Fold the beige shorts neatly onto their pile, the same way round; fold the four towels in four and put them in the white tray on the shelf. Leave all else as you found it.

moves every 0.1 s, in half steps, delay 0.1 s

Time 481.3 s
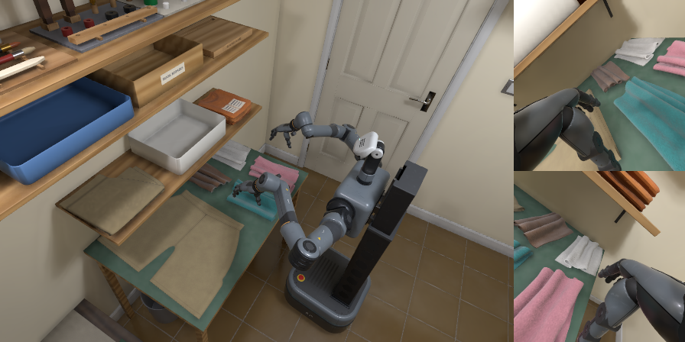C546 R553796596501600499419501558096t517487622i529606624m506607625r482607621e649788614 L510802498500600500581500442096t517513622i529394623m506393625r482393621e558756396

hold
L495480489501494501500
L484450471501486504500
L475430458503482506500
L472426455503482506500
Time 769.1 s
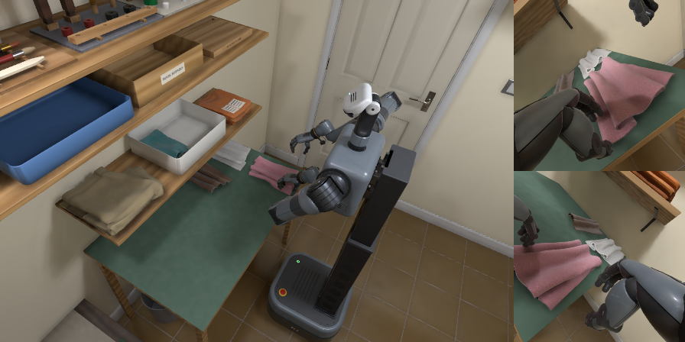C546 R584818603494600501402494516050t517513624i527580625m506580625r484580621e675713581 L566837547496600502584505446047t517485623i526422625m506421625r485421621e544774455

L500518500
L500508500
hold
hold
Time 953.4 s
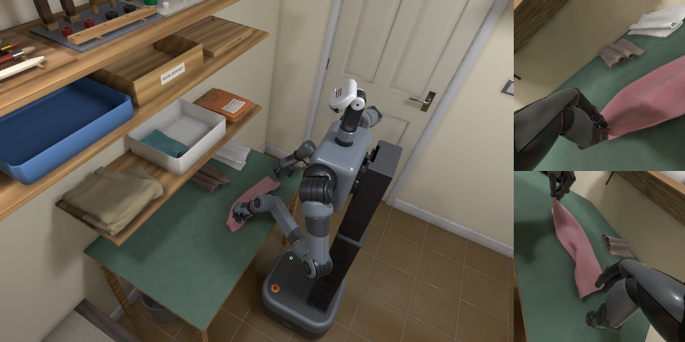C546 R560829564497600499400497492046t517515624i526578624m506578625r485578621e660736585 L504826485500600500589500455000t516465624i524448625m506450625r487452621e575777398

R503500500500500500500
hold
hold
hold
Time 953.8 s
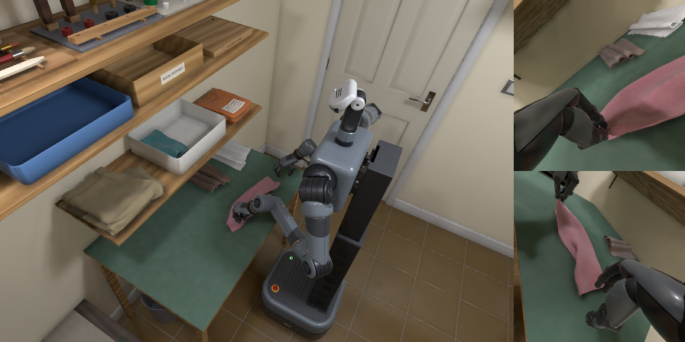C546 R561829565497600499401497490046t517515624i526578624m506578625r485578621e659734586 L504826485500600500589500455000t516465624i524448625m506450625r487452621e575777398

hold
hold
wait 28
L499496501
L497470508501502501500
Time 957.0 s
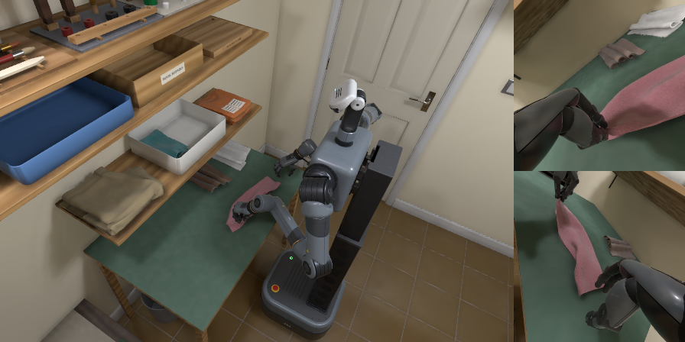C546 R561829565497600499401497490046t517515624i526578624m506578625r485578621e659734586 L504826485500600500589500455000t516465624i524448625m506450625r487452621e575777398

L495444515503502503500
L494432520503502503500
L495432521503504503500
L494430522501504504500
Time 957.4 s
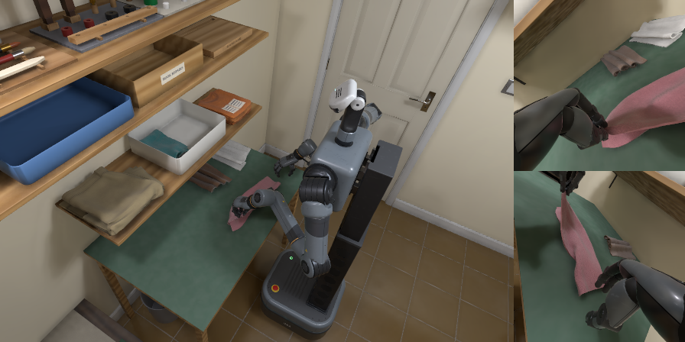C546 R561829565497600499401497490046t517515624i526578624m506578625r485578621e659734586 L503817487498600501589502454000t516465624i524448625m506450625r487452621e573778400

L494432522501504504500
L495432524503502503500
L496434525504502504500
L498434527503504506500
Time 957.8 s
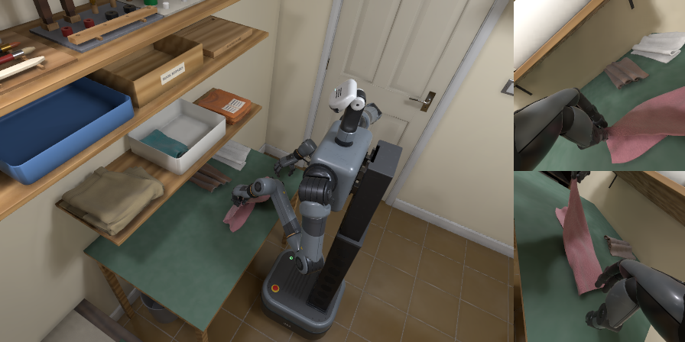C546 R561829565497600499401497490046t517515624i526578624m506578625r485578621e659734586 L501802493495600503588506452000t516465624i524448625m506450625r487452621e568781405

L498434527503502506500e464512531
L498434527504502507500
L499436528505500509500
L499436531505500509500
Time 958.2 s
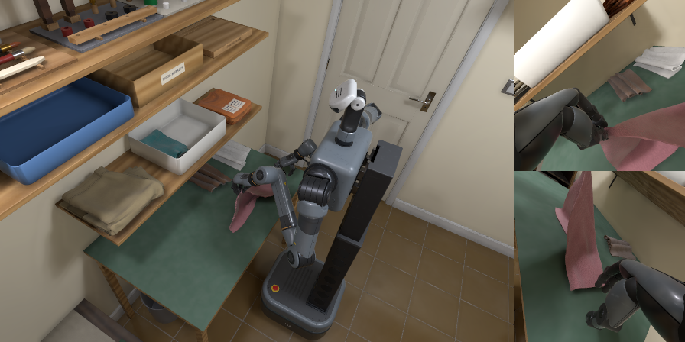C546 R561829565497600499401497490046t517515624i526578624m506578625r485578621e659734586 L501788499490599506586511451000t516465624i524448625m506450625r487452621e561783412

L502436534505500509500
L502436534505500509500
L502436534505500509500
L503438535505500509500
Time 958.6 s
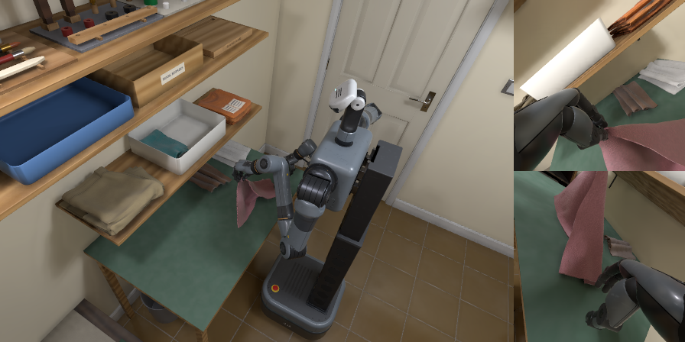C546 R561829565497600499401497490046t517515624i526578624m506578625r485578621e659734586 L500774506484598510586519452000t516465624i524448625m506450625r487452621e554785422

L503438535505500509500
L503438533505500509500
L503436533505502509500
L503436533505502509500
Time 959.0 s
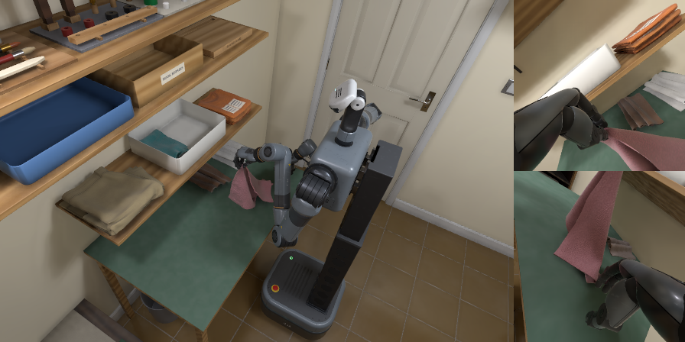C546 R561829565497600499401497490046t517515624i526578624m506578625r485578621e659734586 L501760513477596513584526453000t516465624i524448625m506450625r487452621e547784435

L502434531505500509500
L502436531505500509500e461478558
L503436530504500510500
L503436530505500511500
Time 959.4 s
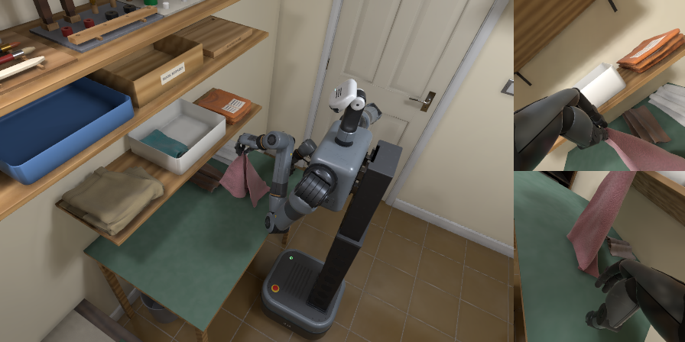C546 R561829565497600499401497490046t517515624i526578624m506578625r485578621e659734586 L501746521471594517582533454000t516465624i524448625m506450625r487452621e539781449

L503434530507500510500
L503434530505500509500e466464554
L503436530505500509500e449456545
L502436528505500509500e453454541
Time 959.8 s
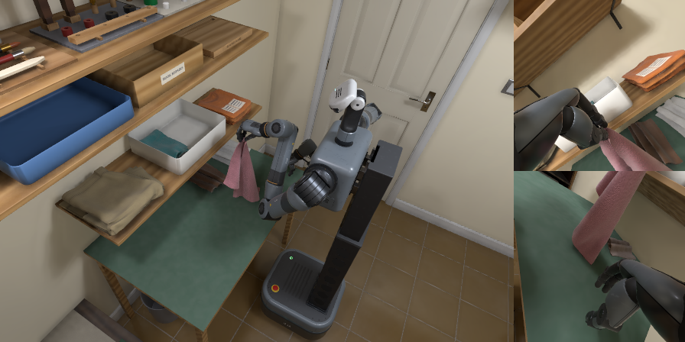C546 R561829565497600499401497490046t517515624i526578624m506578625r485578621e659734586 L501732527465591520579541455000t516465624i524448625m506450625r487452621e532774461

L503440524505500509500e461456537
L504462516e474470522
hold
L500498500
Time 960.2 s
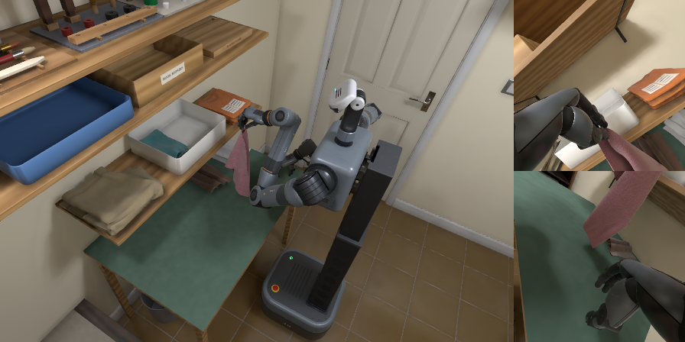C546 R561829565497600499401497490046t517515624i526578624m506578625r485578621e659734586 L502720533460589523577546457000t516464624i524448625m506450625r487452621e524765468

hold
hold
hold
hold
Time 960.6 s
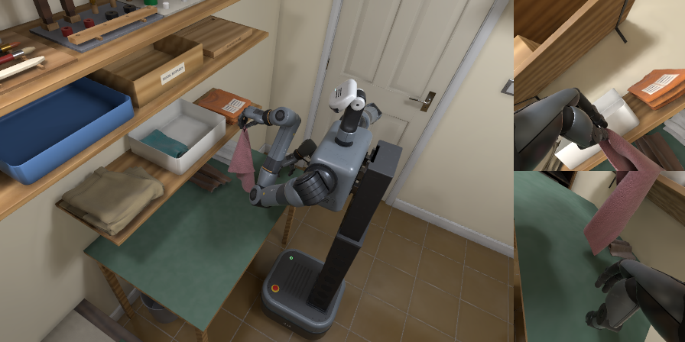C546 R561829565497600499401497490046t517515624i526578624m506578625r485578621e659734586 L502720533460588523577547457000t516464624i524448625m506450625r487452621e523765468

hold
hold
hold
hold
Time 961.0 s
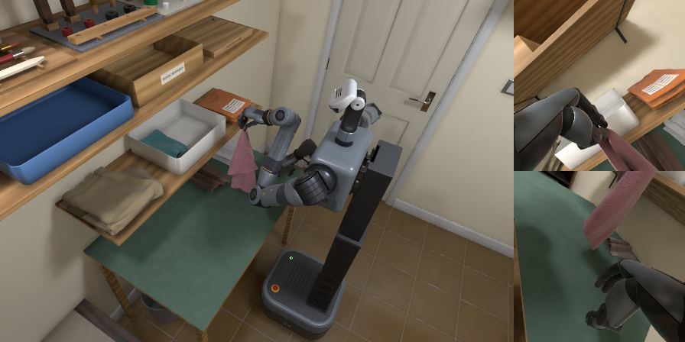C546 R561829565497600499401497490046t517515624i526578624m506578625r485578621e659734586 L502720533460588523577547457000t516464624i524448625m506450625r487452621e523765468

hold
hold
hold
hold
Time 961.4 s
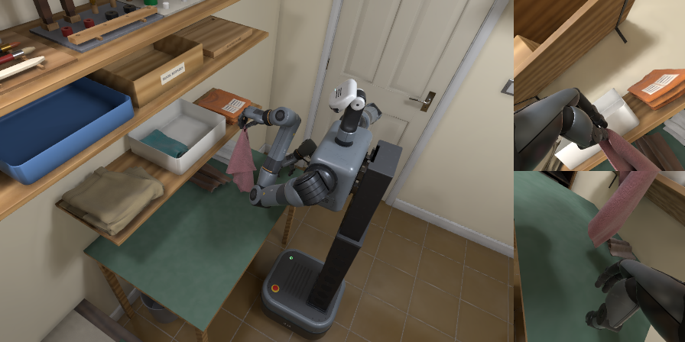C546 R561829565497600499401497490046t517515624i526578624m506578625r485578621e659734586 L502720533460588523577547457000t516464624i524448625m506450625r487452621e523765468

hold
hold
hold
hold
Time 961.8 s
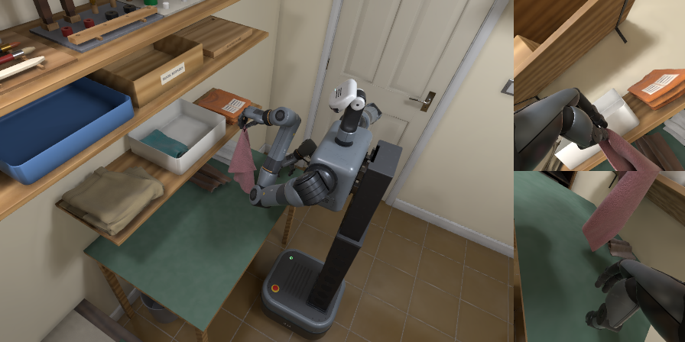C546 R561829565497600499401497490046t517515624i526578624m506578625r485578621e659734586 L502720533460588523577547457000t516464624i524448625m506450625r487452621e523765468

hold
hold
hold
hold
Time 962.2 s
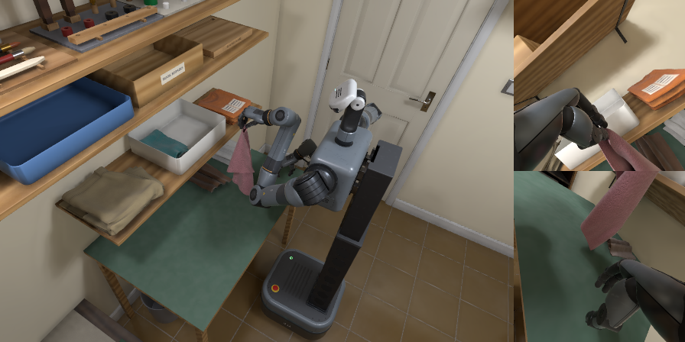C546 R561829565497600499401497490046t517515624i526578624m506578625r485578621e659734586 L502720533460588523577547457000t516464624i524448625m506450625r487452621e523765468

hold
hold
hold
hold
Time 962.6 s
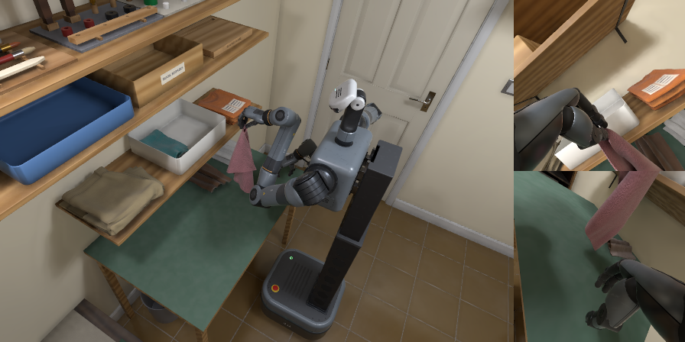C546 R561829565497600499401497490046t517515624i526578624m506578625r485578621e659734586 L502720533460588523577547457000t516464624i524448625m506450625r487452621e523765468

hold
hold
hold
hold
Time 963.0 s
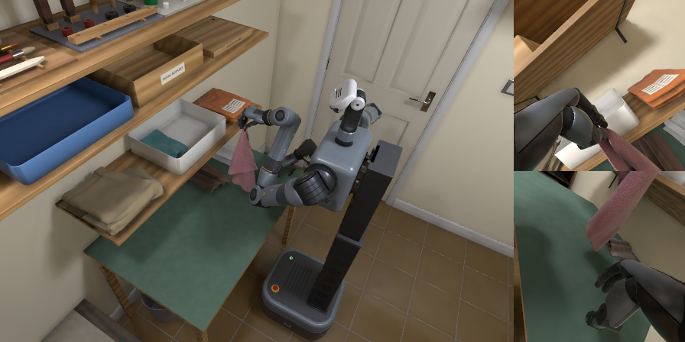C546 R561829565497600499401497490046t517515624i526578624m506578625r485578621e659734586 L502720533460588523577547457000t516464624i524448625m506450625r487452621e523765468

hold
hold
hold
hold
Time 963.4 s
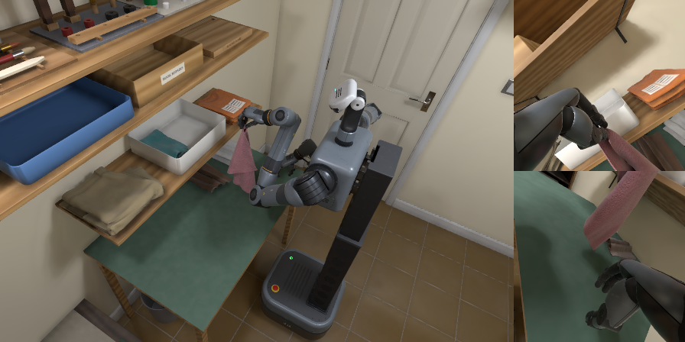C546 R561829565497600499401497490046t517515624i526578624m506578625r485578621e659734586 L502720533460588523577547457000t516464624i524448625m506450625r487452621e523765468

hold
hold
hold
hold
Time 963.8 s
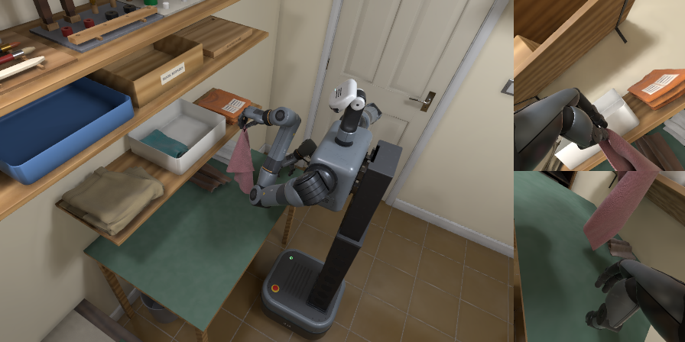C546 R561829565497600499401497490046t517515624i526578624m506578625r485578621e659734586 L502720533460588523577547457000t516464624i524448625m506450625r487452621e523765468

hold
hold
hold
hold
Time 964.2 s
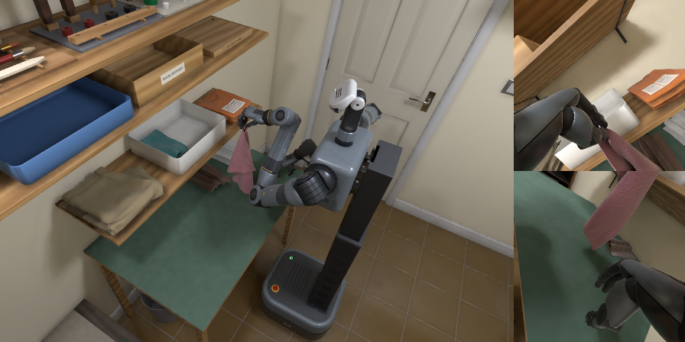C546 R561829565497600499401497490046t517515624i526578624m506578625r485578621e659734586 L502720533460588523577547457000t516464624i524448625m506450625r487452621e523765468

hold
hold
hold
hold
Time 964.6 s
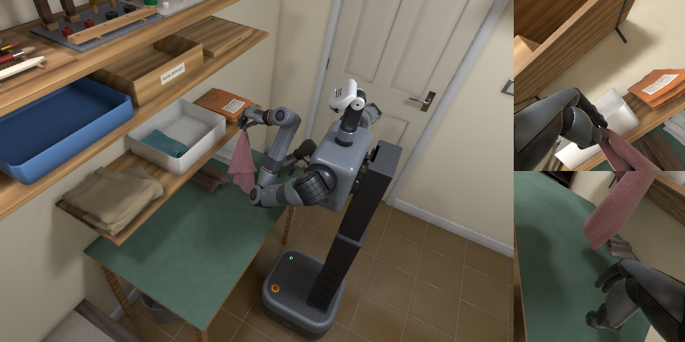C546 R561829565497600499401497490046t517515624i526578624m506578625r485578621e659734586 L502720533460588523577547457000t516464624i524448625m506450625r487452621e523765468

hold
hold
hold
hold
